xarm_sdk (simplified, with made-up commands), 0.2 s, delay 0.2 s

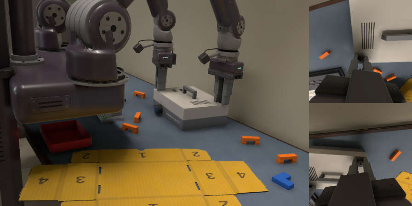R 493 -108 86, 0 0 -100, 17 -98 0, 20. L 383 87 86, 0 0 -100, -31 -95 0, 18. Base. Camera -152 -794 360, 48 82 -31, 87 -49 6
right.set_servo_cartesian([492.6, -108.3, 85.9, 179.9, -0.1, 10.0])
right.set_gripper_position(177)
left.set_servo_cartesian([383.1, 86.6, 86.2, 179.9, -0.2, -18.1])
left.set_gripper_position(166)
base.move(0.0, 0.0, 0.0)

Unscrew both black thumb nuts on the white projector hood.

right.set_servo_cartesian([492.4, -108.7, 86.0, 179.9, -0.1, 61.5])
right.set_gripper_position(0)
left.set_servo_cartesian([384.8, 86.4, 86.5, 179.9, 0.1, 33.4])
left.set_gripper_position(0)
base.move(-0.2, 0.1, 0.0)
